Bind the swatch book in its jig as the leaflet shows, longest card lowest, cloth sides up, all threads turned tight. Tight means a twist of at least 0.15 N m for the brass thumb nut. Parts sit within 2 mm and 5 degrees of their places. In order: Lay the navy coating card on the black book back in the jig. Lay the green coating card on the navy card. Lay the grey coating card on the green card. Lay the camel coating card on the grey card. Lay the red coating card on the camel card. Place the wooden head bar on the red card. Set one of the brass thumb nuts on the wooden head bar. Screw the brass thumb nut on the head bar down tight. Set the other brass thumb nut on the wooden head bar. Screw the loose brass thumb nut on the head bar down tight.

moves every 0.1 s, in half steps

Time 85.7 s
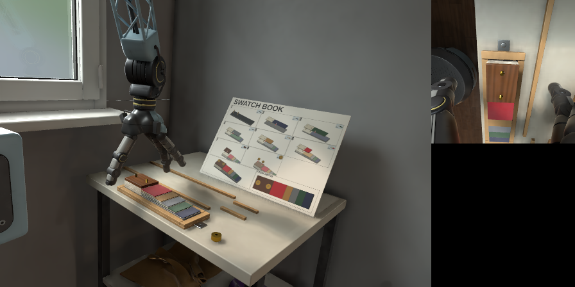C514 R456571446499600500566501575152t500409676i530625657m500589679r470625657e442405385

R497474501500492500500t500509500m500491500
R496468502500476500500t500510500m500490500
R491468508500458500500t500510499m500490499
R484472519500444500500t500509499m500490499
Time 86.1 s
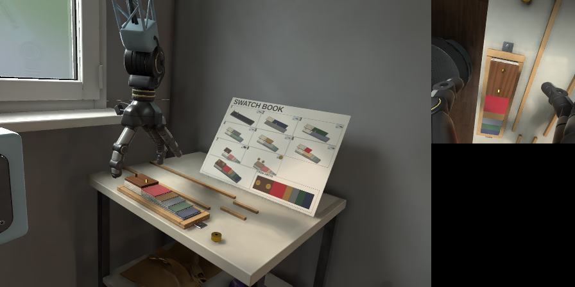C514 R454565447499600500550501586132t500421676i530625657m500576678r470625657e443402382

R475478527500438500500t500507499m500490499
R470486531500436500500t500506500m500490500
R469492530500436500500t500506500m500489500
R467498532500436500500t500507500m500489500
